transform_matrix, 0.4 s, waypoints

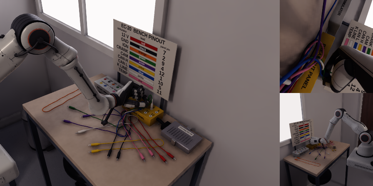R 829 -148 70, 69 -67 -26, 70 72 1, 0, tips 19 55 155, 26 78 159, 9 65 87, -15 62 78, -32 60 71. Base. Camera 54 -709 778, 64 52 -57, 66 -75 6
matrix: -0.182 0.696 0.695 0.829 0.183 0.718 -0.671 -0.148 -0.966 0.005 -0.258 0.070; gripper: 0.000; thumb: 0.019 0.055 0.155; index: 0.026 0.078 0.159; middle: 0.009 0.065 0.087; ring: -0.015 0.062 0.078; little: -0.032 0.060 0.071
base: 0.000 0.000 0.000

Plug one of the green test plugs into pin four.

matrix: -0.173 0.696 0.697 0.829 0.175 0.718 -0.673 -0.148 -0.969 0.006 -0.246 0.065; thumb: 0.028 0.082 0.139; index: 0.032 0.051 0.140; middle: 0.009 0.064 0.089; little: -0.031 0.060 0.071
